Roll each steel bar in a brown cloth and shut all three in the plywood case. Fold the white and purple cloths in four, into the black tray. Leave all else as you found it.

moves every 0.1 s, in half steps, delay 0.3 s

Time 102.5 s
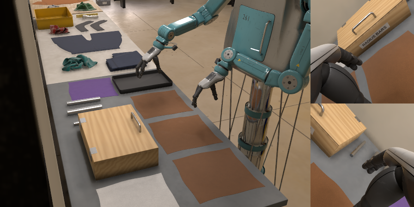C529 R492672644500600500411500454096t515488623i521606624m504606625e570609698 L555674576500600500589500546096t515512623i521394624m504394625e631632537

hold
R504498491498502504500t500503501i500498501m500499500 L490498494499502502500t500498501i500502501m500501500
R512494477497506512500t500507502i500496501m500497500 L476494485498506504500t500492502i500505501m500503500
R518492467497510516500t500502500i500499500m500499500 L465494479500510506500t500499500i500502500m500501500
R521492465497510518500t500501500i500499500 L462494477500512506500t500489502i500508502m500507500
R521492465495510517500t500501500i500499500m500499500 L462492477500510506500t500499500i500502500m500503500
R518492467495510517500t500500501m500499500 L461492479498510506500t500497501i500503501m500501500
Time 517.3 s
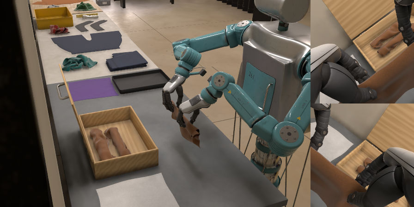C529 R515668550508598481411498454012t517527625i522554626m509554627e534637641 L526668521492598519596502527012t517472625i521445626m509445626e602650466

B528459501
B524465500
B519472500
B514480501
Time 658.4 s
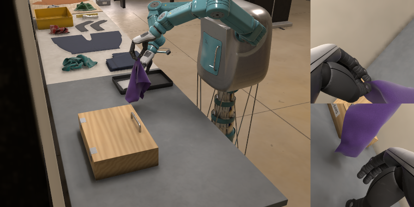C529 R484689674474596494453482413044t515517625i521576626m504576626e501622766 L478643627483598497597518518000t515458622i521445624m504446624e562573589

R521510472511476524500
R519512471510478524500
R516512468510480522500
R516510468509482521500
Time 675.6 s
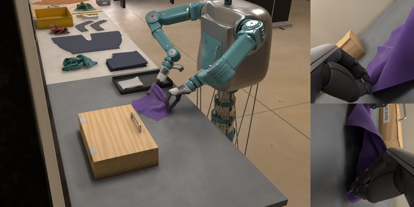C529 R499709675452586513475501403000t513541625i522547625m504551625e499631749 L518709623468594489588534532000t515457622i521445624m504446624e568639572

R514508519
R512506518e502504510
R509504515
R507502509
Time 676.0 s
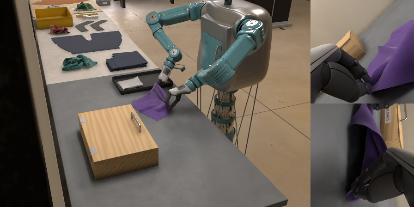C529 R502711678452587513475500403000t513541625i522547625m504551625e500633752 L518709623468594489588534532000t515457622i522445624m504446624e568639572

Rt503515495i498493497m501496498
R502500505t502507498i498500499m500499499
Rt502495500i499512502m500506500
R501498503t503500500i499504500m500500499
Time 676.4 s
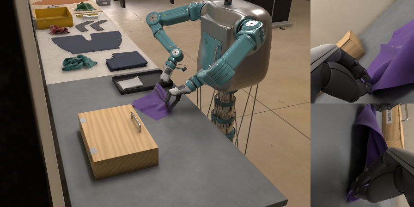C529 R504712681451586513475501403000t513541625i522547625m504551625e500634753 L518709623468594489588534532000t515457622i522445624m504445624e568639572

R502498501t504493500i500508500m500503499
R503496499498502499500t502496500i500502499m500500499
R501490498496510494500t502490499i500507500m500506499
R497482497493516486500t500496500i500502500m500502499
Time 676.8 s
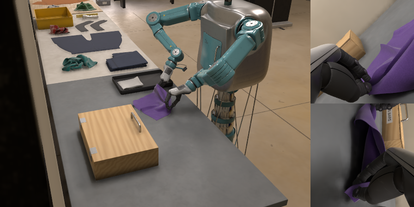C529 R505711681452587513475500403002t514539625i521555626m504557626e500634754 L518709623468594489588534532000t515457622i521445624m504445624e568639572

R494472493493520482500t499494500i500506500m500507500
R492462492493520482500t499498500i500503500m500503500
R490454492494520482500t499493500i500508500m500508500
R490454492494518484500t500493500i500508500m500507500e495466502
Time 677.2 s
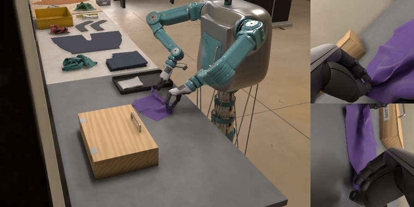C529 R505709681457589514469499405014t516532624i521560625m504561625e500633755 L519709622468594489588534532000t515457622i521445624m504446624e568639572

R494470493496512490500t500494500
hold
hold
hold
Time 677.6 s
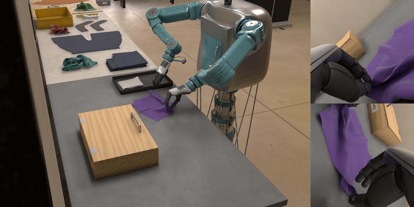C529 R503701679471594514455500411027t515526624i521568625m504568625e499627756 L518709623468594489588534532000t515457622i521445624m504446624e568639572

hold
R478502480495508496500
R458506461491518490500m500501500
R450508455488522486500
R453510456488522486500
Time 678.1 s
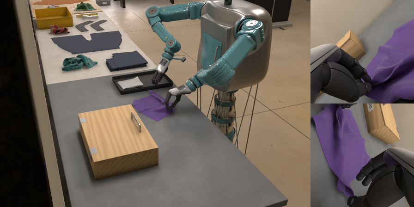C529 R503699679473595514453500412033t515523624i521571625m504571625e499626755 L519709623468594489588534532000t515457622i521445624m504446624e568639572

R459512463488520488500
R464514467488520488500t500499500i500501500e500512480
R470516474488522488500e501512483
R474518478488522488500
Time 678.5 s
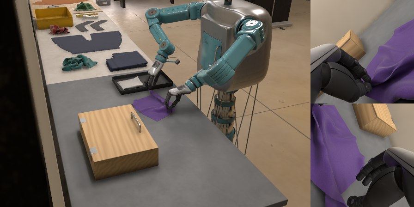C529 R494701670483598511441499419033t515523624i521571625m504571625e498628751 L518709623468594489588534532000t515457622i521445624m504446624e568639572

R482520486488522488500
R489522491489520489500
R493526495494514493500
R499532497497508497500
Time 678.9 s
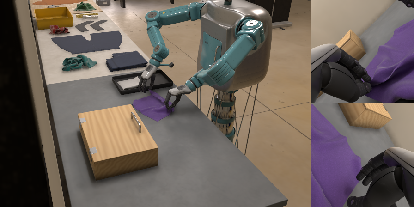C529 R488705664493600504429498430034t515522624i521572625m504572625e498631748 L518709623468594489588534532000t515457622i521445624m504446624e568639572

R501530498
R502526501499504502500
R506514502
R508506506
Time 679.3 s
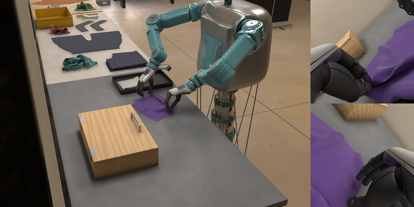C529 R487711662500600500421500438035t515522624i521572625m504572625e500637746 L518709623468594489588534532000t515457622i521445624m504446624e568639572

R515500511
R523500518e501498513
R526500522
R528500521
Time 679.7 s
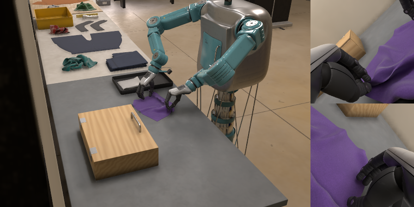C529 R488714663499600499420499440035t515522624i521572625m504572625e501639747 L518709623468594489588534532000t515457622i521445624m504446624e568639572

R528502521
R523502518
R519500512
R512500507
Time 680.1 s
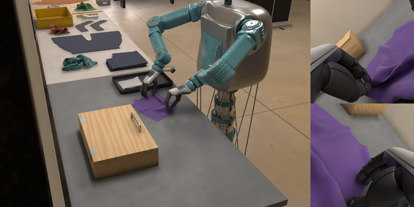C529 R493714667499600499420498440035t515522624i521572625m504572625e502640751 L518709623468594489588534532000t515457622i521445624m504446624e568639572

R505496504
R498492499
R490486494
R485482489
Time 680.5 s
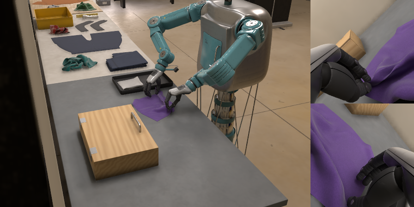C529 R497714670499600499420498440035t515522624i521572625m504572625e502640753 L518709623468594489588534532000t515457622i521445624m504446624e568639572

R482478486
R480478485e490478487
R487484490
hold
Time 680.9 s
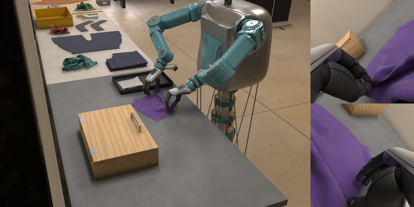C529 R495711669499600499420499440035t515522624i521572625m504572625e501639752 L518709623468594489588534532000t515457622i521445624m504446624e568639572

R500500500
hold
hold
R502512501500502500500
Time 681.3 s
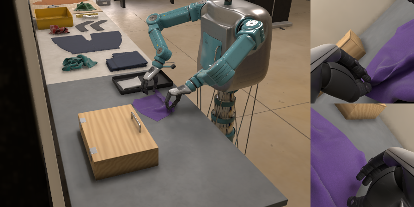C529 R492708667499600499420499440035t515522624i521572625m504572625e500636751 L518709623468594489588534532000t515457622i521445624m504446624e568639572

R502522501500504500500
R502526501500504500500
R502522501500504500500
R502518501500506500500
R502514501
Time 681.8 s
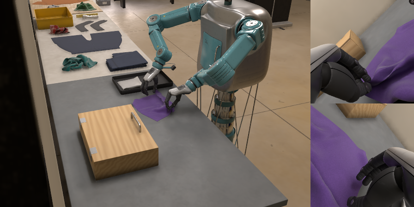C529 R493711667499600499419499441035t515522624i521572625m504572625e501638750 L518709623468594489588534532000t515457622i521445624m504446624e568639572

R500512500500502500500
R500508500
R500504500
L500500500
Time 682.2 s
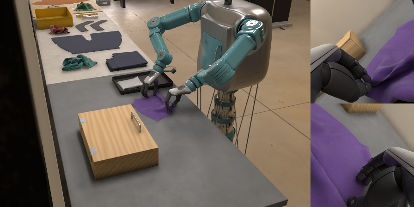C529 R493715667499600499417499444035t515522624i521572625m504572625e502641749 L518709623468594489588534532000t515457622i521445624m504446624e568639572

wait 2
Rt500502500i500499500
Rt501508499i500495499m500498500
Rt501513497i500492498m500496499
Rt501514497i500492498m500495499
Rt501512497i500492499m500495499
Rt501506499i500495500
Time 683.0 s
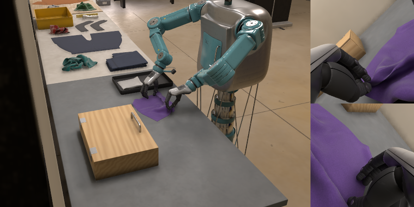C529 R493715667499600500417499444029t515525624i521569625m504571625e502641749 L519709623468594489588534532000t515457622i521445624m504446624e568639572

Rt500502500m500497500
Rt500499501
Rt499498501
Rt499497502i500501501m500499501
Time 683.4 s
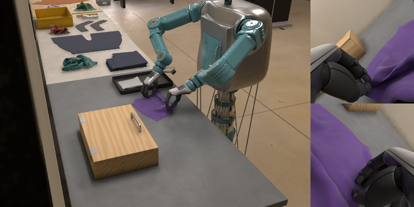C529 R493715667499600499417499444010t516538621i521560624m504565624e502641749 L519709623468594489588534532000t515457622i521445624m504446624e568639572

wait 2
Rt500501500i500498500m500498500
hold
Rt500502500m500498500
Rt500506499i500496499m500497500
Rt501507498i500495499m500497499
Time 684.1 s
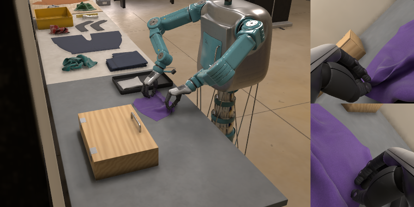C529 R493715667499600499417499444010t516536623i521559624m504562625e502641749 L519709623468594489588534532000t515457622i521445624m504446624e568639572

Rt501508497i499494498m500496499
R500502500t500504498i499497499
Rt500500501i499500500m500499500
Rt500498502i500501501
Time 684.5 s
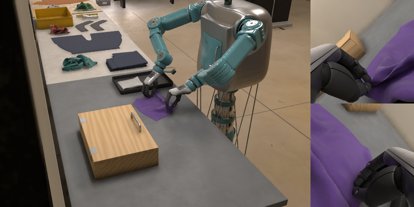C529 R493715667499600499417499444000t516542622i521555624m504559624e502641749 L519709623468594489588534532000t515457622i521445624m504446624e568639572

Rt500497502i501502501m500501501
Rt500497501m500500501
Rt499496501
Ri500501501
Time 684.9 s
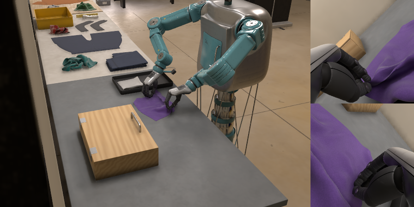C529 R493715667499600499417499444000t516542622i520555624m504558624e502641749 L519709623468594489588534532000t515457622i521445624m504446624e568639572

Rt499496501i500501501
Ri500501501
Rt500501500i500499500m500499500
Rt501507498i500496498m500497499
Rt501513495i499492496m500495498
Rt501513495i499492497m500495498
hold
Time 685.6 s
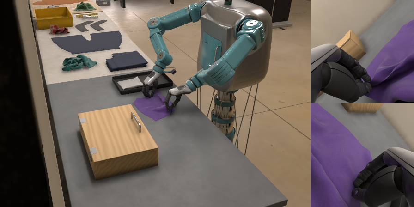C529 R493715667499600499417499444003t515539623i521555625m504558625e502641749 L519709623468594489588534532000t515457622i521445624m504446624e568639572

hold
Ri500493497
Rt502510496i500492497
hold
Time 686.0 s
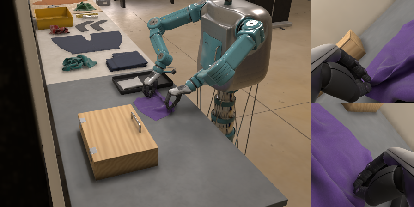C529 R493715667499600499417499444000t515545621i520553624m504553623e502641749 L519709623468594489588534532000t515457622i521445624m504446624e568639572

hold
Rm500498500
hold
hold
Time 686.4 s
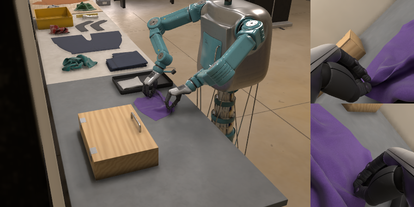C529 R493715667499600499417499444000t515545621i521553624m504553623e502641749 L519709623468594489588534532000t515457622i521445624m504446624e568639572

Rt502510496
Ri499492497
R500498500
R500490500t502505499i500496499m500501500
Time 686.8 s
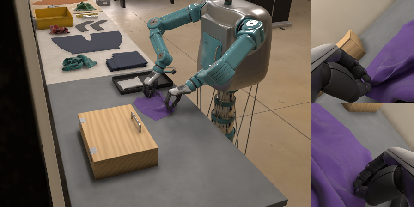C529 R493715667499600499417499444000t515545621i521553624m504552623e502641749 L519709623468594489588534532000t515457622i521445624m504446624e568639572

R500480500t501495501i500503500m500505501
R498476499t501490503i500506501m500507502
R497478501500502500500t500490502i500506501m500506502
R499480502t500490502i500507501m500507501
R501482503500504500500t500495500i500504500m500504500
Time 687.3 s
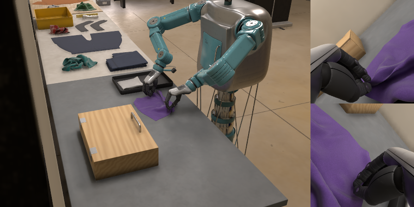C529 R493713667499600499417499444000t515543622i521554624m504555624e501640749 L519709623468594489588534532000t515457622i521445624m504446624e568639572

R501482503500506500500t500493500i500507500m500506500e494488498
R501484503t500497500i500502500m500502500
R502486505500504500500t500493500i500507500m500507500
R503486508500506500500t500497500i500503500m500503500
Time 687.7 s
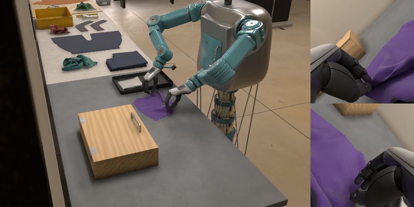C529 R493708667499600499416499446015t515532624i521562625m504562625e501638750 L519709623468594489588534532000t515457622i521445624m504446624e568639572

R503488508t500492500i500508500m500508500
R503490508500504500500
hold
hold
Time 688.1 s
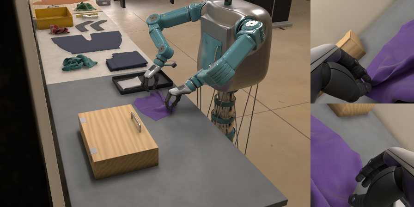C529 R494705669499600499414499449029t515525624i521569625m504569625e500636751 L519709623468594489588534532000t515457622i521445624m504446624e568639572

hold
hold
R505514498
R510528498500498500500t500501500
R512534498i500499500m500499500
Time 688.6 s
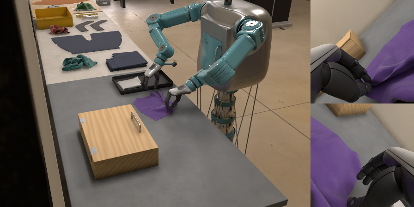C529 R494704669499600499414499450038t515521624i521573625m504573625e500636752 L519709623468594489588534532000t515457622i521445624m504446624e568639572

R510530498500498500500i500500501
R510526498500496500500t501504500i500497500m500498500
R507522499t501500500i500499500m500499500
R504518500499498502500t500500501
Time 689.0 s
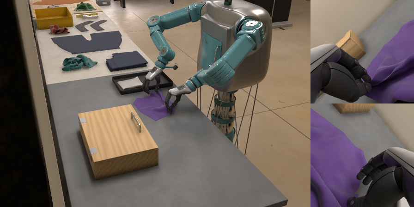C529 R496710669499600499414499449037t515521624i521573625m504573625e501639751 L519709623468594489588534532000t515457622i521445624m504446624e568639572

R503514499499498502500t500499500e502502496
R500510500
R500508500
hold
